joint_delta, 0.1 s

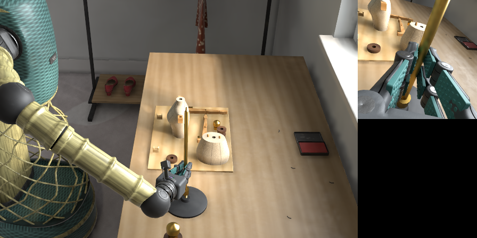R joints 114 53 25 70 27 -74 57, 835 -452 156, 20 95 -26, 98 -20 1, 11. Torso joints 576. Base. Camera 1039 -1628 1220, -15 80 -58, 98 20 1

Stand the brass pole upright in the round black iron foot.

R493498502497503500496489 B500500500
